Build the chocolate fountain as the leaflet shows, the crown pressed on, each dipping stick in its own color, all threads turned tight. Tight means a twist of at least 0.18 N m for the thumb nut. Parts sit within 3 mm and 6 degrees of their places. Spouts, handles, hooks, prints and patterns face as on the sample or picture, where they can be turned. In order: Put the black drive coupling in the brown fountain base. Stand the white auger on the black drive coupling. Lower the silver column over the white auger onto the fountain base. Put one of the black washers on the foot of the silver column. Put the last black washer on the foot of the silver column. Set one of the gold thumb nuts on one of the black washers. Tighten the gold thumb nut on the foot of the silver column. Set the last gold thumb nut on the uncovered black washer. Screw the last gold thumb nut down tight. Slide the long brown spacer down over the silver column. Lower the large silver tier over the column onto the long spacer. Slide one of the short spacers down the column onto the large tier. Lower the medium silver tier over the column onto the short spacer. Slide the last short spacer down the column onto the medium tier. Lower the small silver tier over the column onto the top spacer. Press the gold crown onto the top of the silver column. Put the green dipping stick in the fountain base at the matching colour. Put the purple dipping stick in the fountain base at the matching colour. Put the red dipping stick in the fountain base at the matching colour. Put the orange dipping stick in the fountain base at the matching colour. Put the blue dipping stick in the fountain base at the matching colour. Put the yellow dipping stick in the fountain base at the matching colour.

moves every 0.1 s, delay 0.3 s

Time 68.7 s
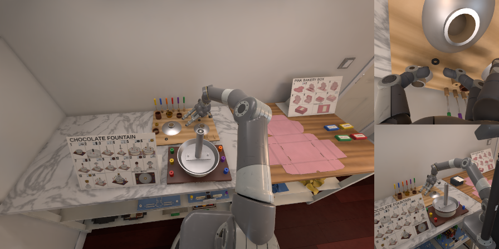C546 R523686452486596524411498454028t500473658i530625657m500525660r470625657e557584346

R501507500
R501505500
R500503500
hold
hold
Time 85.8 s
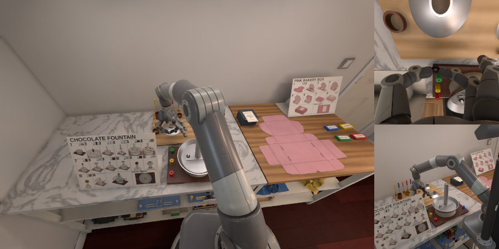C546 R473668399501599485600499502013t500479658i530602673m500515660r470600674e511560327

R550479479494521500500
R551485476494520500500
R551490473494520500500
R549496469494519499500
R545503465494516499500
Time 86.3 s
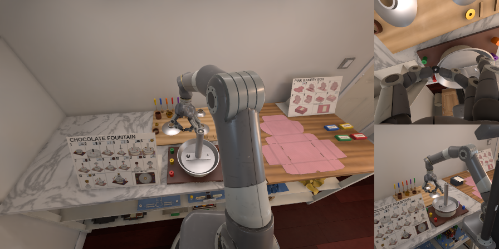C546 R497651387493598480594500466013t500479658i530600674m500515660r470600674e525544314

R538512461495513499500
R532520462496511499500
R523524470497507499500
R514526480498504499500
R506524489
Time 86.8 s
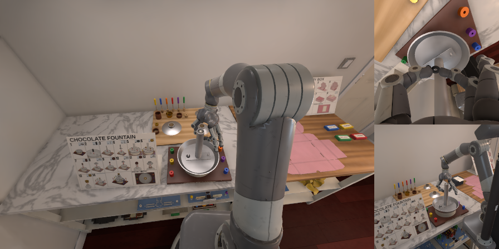C546 R523651369485596475578495437013t500479658i530600674m500515660r470600674e535535301

R502519496
R501513499
R500509500
R500505500
R500503500
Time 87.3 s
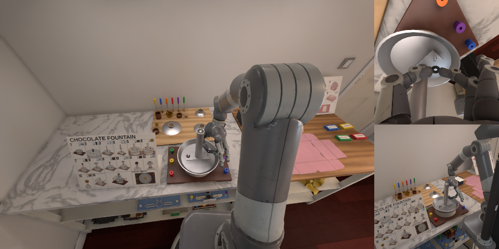C546 R530664359484595473573493432013t500479658i530600674m500515660r470600674e536535301

hold
hold
hold
hold
hold
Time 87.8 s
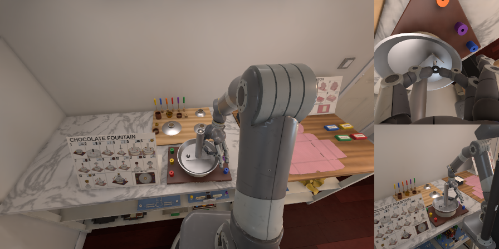C546 R530667359484595473573493432013t500479658i530600674m500515660r470600674e536536303

R500501500
R499503501
R499505501
R500506500
R500507500
R500508500
R500508500
R500507500
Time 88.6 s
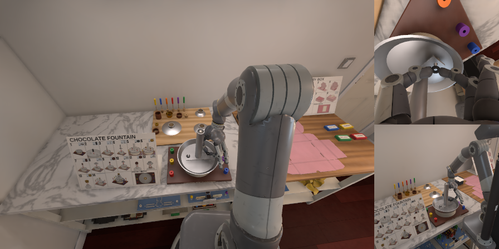C546 R529669359484595473573493432013t500479658i530600674m500515660r470600674e536537305

R500505500
R500503500
hold
hold
Rt500502499m500497499
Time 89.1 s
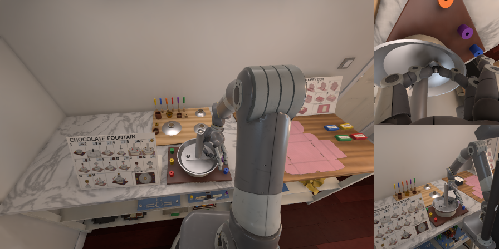C546 R529673359484595473573493432013t500479658i530600674m500515660r470600674e536538307

Rt500500499m500499500
Rt500498500m500502500
Rt500497500m500503500
Rt500496501m500504500
hold
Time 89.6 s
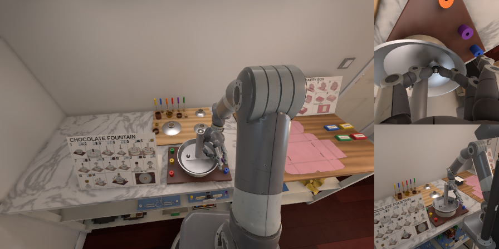C546 R529673359484595473573493432013t500479657i530600674m500515661r470600674e536538307

R500501500t500496501
hold
R500499500
R501496501t500497501
R502492503t500499501i500504498m500502500r500504498
R503487504t500502500i500514491m500502499r500514492
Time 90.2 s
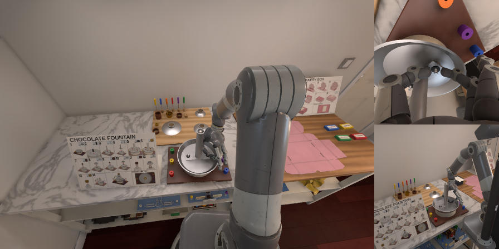C546 R529673359484595473573493432020t500476657i530600674m500519661r470600674e536538307

R503482506t500503500i500516490r500516490
R503478511i500516489r500516489
R502481519t500502500i500512491r500512491
R501490529i500508493r500508493
R500498536r500505496
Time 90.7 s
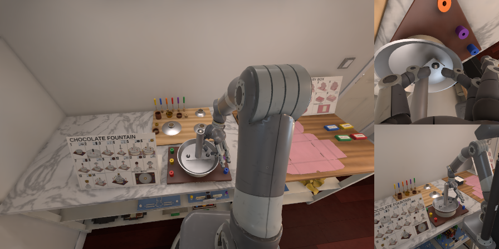C546 R530667361484595473573493432022t500475658i530611667m500521660r470611667e536537305

R498502537i500502498
R498503532i500504496
R499501525
R500498518
R500497512i500505496
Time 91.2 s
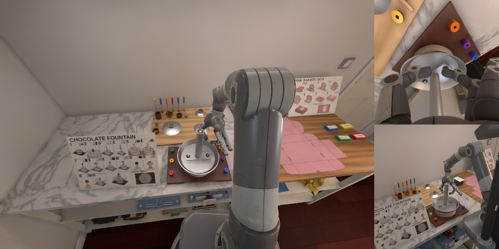C546 R531662377484595472573492432021t500477658i530621660m500521660r470625657e536542313

R500498508
R500498505i500503497
R500499503
hold
hold
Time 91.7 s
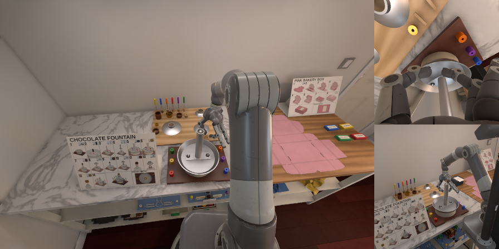C546 R530661387484595473573492432021t500477658i530624657m500521660r470625657e535547320

hold
R500499500t500498503m500502503
Rt500483514m500517513e505500501
Rt500460521m500542520
Rt500443516m500556515
R500500500t500449506m500550505
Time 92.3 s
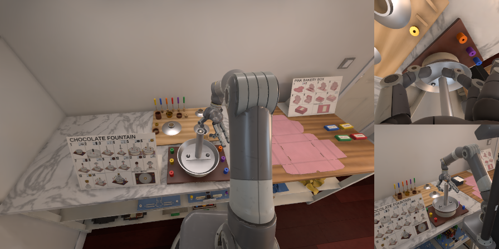C546 R530661387484595473573493432024t500476660i530625657m500523662r470625657e536547320

Rt500465498m500531498
Rt500482496
hold
hold
R500495500t500507499m500492500
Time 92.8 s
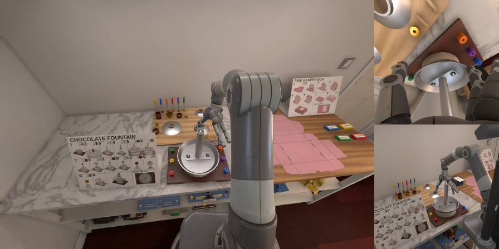C546 R530661387484595473573493432152t500412678i530625657m500589679r470625657e537547320

R500491502t500511499m500488499
R499492508500500501500t500510499m500490499
R498497515t500509499m500490499
R497510526499499501500t500508500m500489500
R496521532500498501500t500507500m500488500
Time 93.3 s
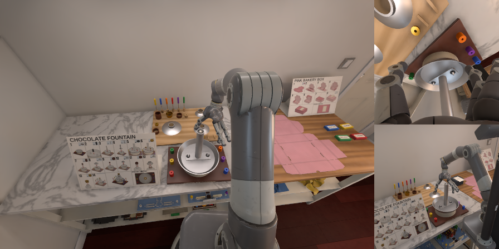C546 R530658388484595473573493432140t500417677i530625656m500580679r470625657e537547320

R496530532500499502500t500506500m500488500
R497531527t500506499m500488500
R498527518501499501500t500507499m500488500
R498522510501499501500t500508500m500488500
R499516504t500509500m500488500
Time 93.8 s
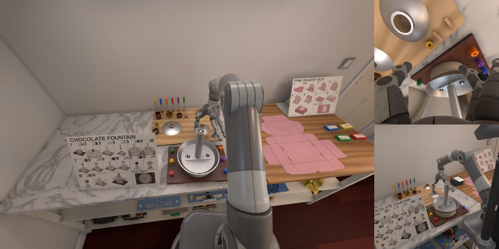C546 R529668403482594471574494433113t500427676i530625656m500564678r470625657e537559332

R500511502t500509500m500488500
R500507500t500510500m500488500
R500505499t500510500m500488500
Rt500510500m500488500
Rt500509500m500488500
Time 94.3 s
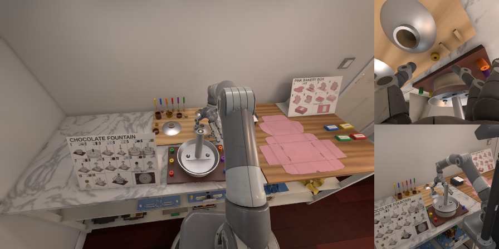C546 R528678407482594472575495434084t500439676i530625656m500546678r470625657e537568339

Rt500511500m500495500
Rt500512500m500495500
Rt500512500m500497500
Rt500512500m500497500
Rt500512500
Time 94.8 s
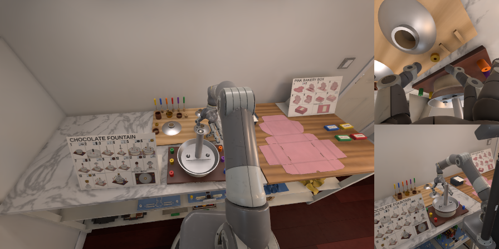C546 R528678407482594472575495434055t500452676i530625656m500531678r470625657e537568339

Rt500502499i500498502m500495499r500499500
Rt500504500i500500501m500499500r500500499
R500501501t500502499m500498499r500500499
R499505501t500506499i500497503m500495499r500496503
R499509501t500501500i500499500m500501500r500501500
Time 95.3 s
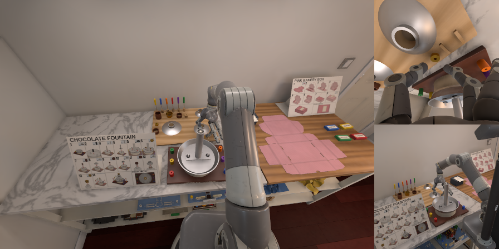C546 R528678407482594472575495434037t500466676i530624657m500526678r470623658e537568339

R499513500t500502500i500499500m500498500r500500501
R499514500i500502498m500504501r500502498
R499512500
R500508500r500501499
R500506500
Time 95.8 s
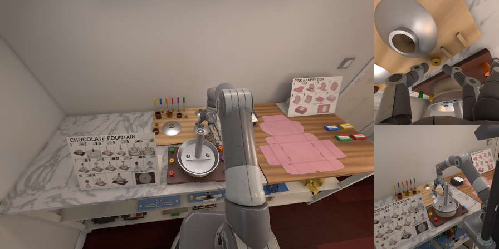C546 R528683408482594472575495434032t500469675i530622659m500524677r470624658e537570340

R501504500
R500503500
hold
Rt500500501
hold
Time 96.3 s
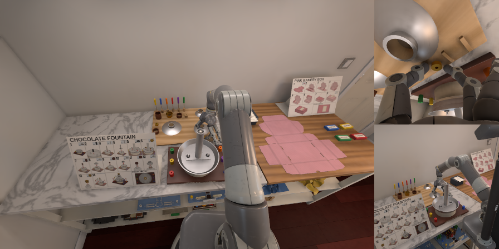C546 R528687408481594472575495434034t500470675i530624657m500527678r470625657e537572342

Rt500500501
hold
Rt500505500m500495500
hold
R501502499t500505500m500495500
Rt500505500m500495500
Rt500502500m500499500
Rt500505498i500499501m500493497r500498501
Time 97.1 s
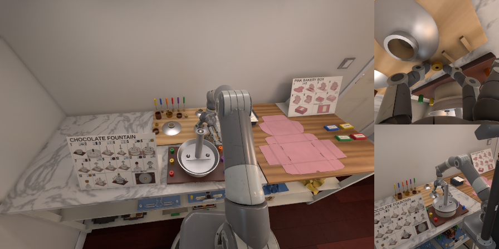C546 R527687408481594473575496434028t500473676i530624657m500524678r470625657e537572341

Rt500510496i500493506m500485494r500493506
Rt500515494m500478491r500493506
R501500499t500514495i500492506r500492506
R501495499i500492506r500492506
R501487500t500510497i500492506m500485495r500492506
R503478499t500506499i500492505m500491498r500492505
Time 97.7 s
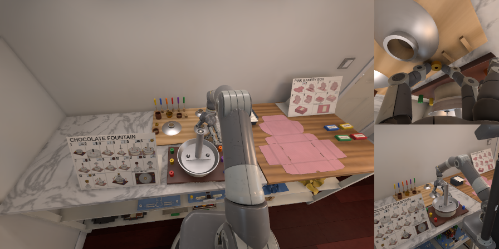C546 R527687408481594472575496434022t500475675i530620661m500521677r470620661e537572341

R507471494t500505499i500492505m500492498r500492505
R510463483t500507498i500492505m500489496r500492505
R510457472500500500500t500509497i500492505m500486495r500492505
R507458462500499500500t500510496i500492504m500484494r500492504
R503463455t500512496i500495502m500482493r500495502
